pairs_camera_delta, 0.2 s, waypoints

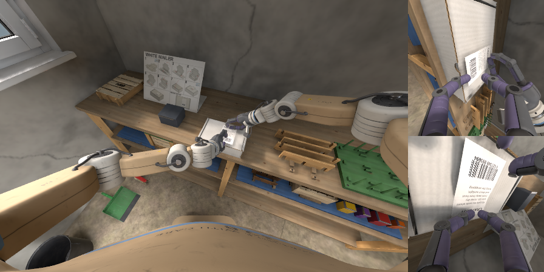R 136 -49 709, -50 18 84, -83 -37 -42, 4, tips 0 -10 145, 0 11 146. L 96 19 638, 44 -17 88, 21 -93 -29, 20, tips 0 18 146, 0 -18 146. Base. Head 0 52. Camera 620, 0 -61 -79

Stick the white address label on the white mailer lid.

R: position x=+1 y=+3 z=+4 rotation rx=-0.1 ry=+0.3 rz=-0.1 grip=+13 thumb thumb_x=+0 thumb_y=-13 thumb_z=+5 index index_x=+0 index_y=+0 index_z=+0 | L: position x=+0 y=+0 z=-1 rotation rx=+0.5 ry=+0.2 rz=-0.1 grip=+1 thumb thumb_x=+0 thumb_y=+0 thumb_z=+0 index index_x=+0 index_y=+0 index_z=+0 | base forward=+0 left=+0 turn_left=+0.0
